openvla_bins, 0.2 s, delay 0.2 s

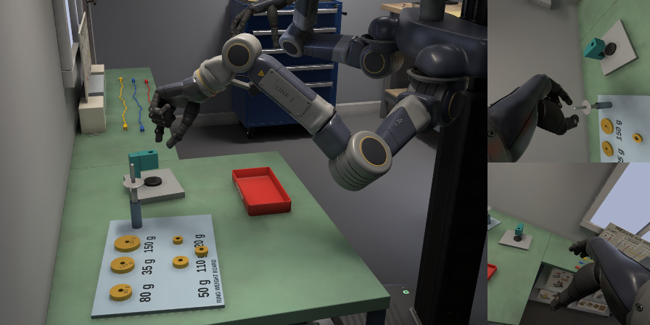R 32 -333 1470, -19 97 15, -98 -17 -14, 96, tips 15 -12 123, 21 106 124, 4 106 125, -13 107 122, -28 104 102. L -159 -48 1091, -41 91 -2, 71 31 -64, 12, tips 15 -27 124, 16 -64 124, 6 -44 74, -10 -40 66, -21 -39 60. Base. Camera 583, 0 -92 -39

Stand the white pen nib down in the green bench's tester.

128 128 128 128 128 128 255 128 128 128 128 128 128 128 128 128 128 128 128 128 128 128 121 131 129 125 132 131 47 128 128 128 128 128 128 128 128 128 127 128 128 128 128 128 128 128 128
